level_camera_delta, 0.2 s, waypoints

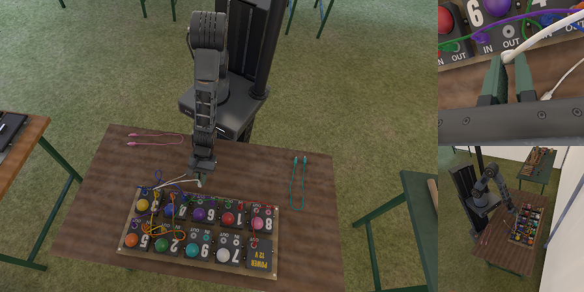R -39 913 426, -8 88 -47, -97 3 24, 13. Base. Camera 1058, 3 84 53, 100 -3 0

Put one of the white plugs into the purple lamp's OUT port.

R499540479497489505487 B500500500
